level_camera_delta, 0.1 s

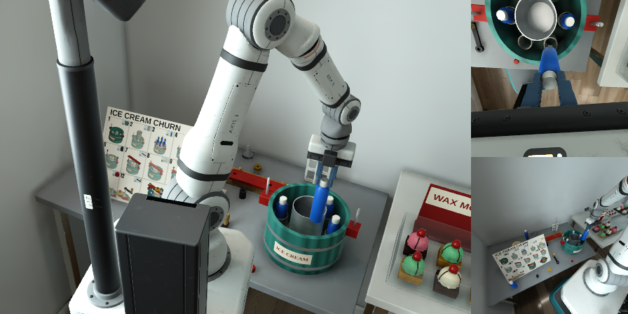R 280 785 977, -1 100 0, 96 1 -29, 21. Base. Camera 1852, 4 59 80, 100 -6 0

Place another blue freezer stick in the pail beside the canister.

R502510499500500499495 B500500500
